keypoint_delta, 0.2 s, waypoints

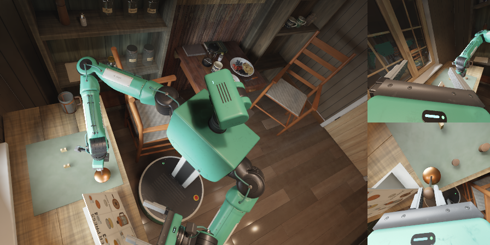R -180 1099 366, -5 99 -10, -10 9 99, 28. L 31 696 74, -94 7 34, 34 40 85, 110. Base. Camera 1311, 20 83 52, 97 -24 0

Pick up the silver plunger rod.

R500508499501500505502500496 L500500501500500499500500499 B500500500
